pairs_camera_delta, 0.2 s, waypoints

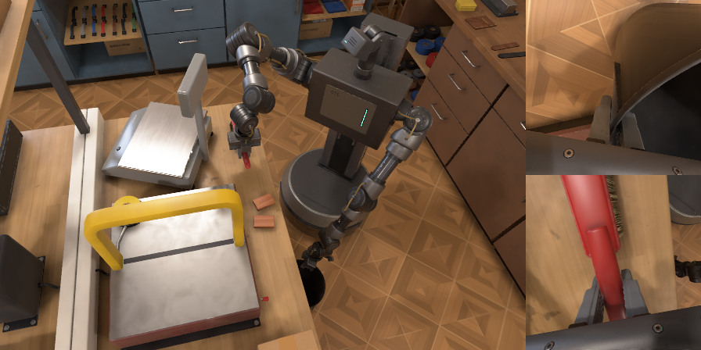R -70 -77 1347, -5 51 86, 98 -16 15, 22. L 202 449 1814, -33 53 78, -30 72 -62, 9. Camera 1972, 3 -57 -82

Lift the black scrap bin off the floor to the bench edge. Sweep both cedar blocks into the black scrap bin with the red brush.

R: position x=+0 y=+0 z=+0 grip=-22 | L: position x=+2 y=+0 z=+1 rotation rx=+0.5 ry=+0.1 rz=-0.3 grip=-8
